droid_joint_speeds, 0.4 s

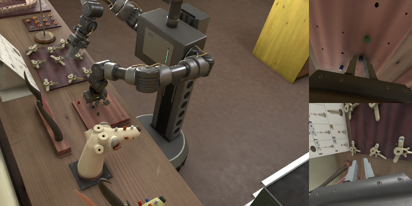R joints 134 43 -123 140 -72 -11 91, 479 -314 175, 50 -9 -86, -86 -1 -50, 20. L joints 101 2 -108 86 -59 16 76, 523 -37 42, -4 -24 -97, 98 -19 0, 22. Torso joints 648. Base. Camera 1165 901 1162, -56 -46 -68, -72 68 13

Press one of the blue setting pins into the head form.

[0.00, 0.00, 0.00, 0.00, 0.00, 0.00, 0.00, 0.82, 0.00, 0.00, 0.00, -0.01, 0.00, 0.00, 0.00, 1.00, 0.000, 0.000, 0.000, 0.000]
